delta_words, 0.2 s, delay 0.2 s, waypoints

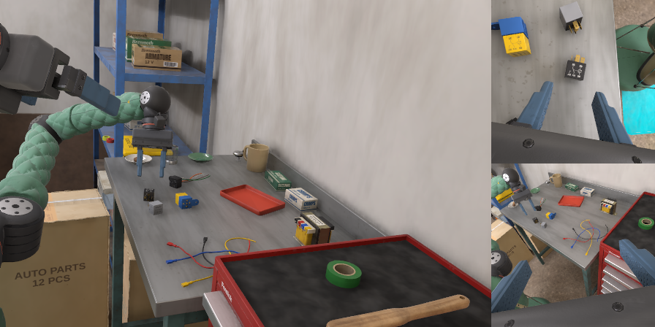R -199 120 533, 34 47 81, 93 -6 -35, 110. L -221 456 1208, 6 90 -44, -99 0 -12, 50. Camera 522, 3 31 95, 99 -11 0

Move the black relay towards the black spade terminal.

R right 0 tipaway 0 L down 10 near 4 tipaway 0
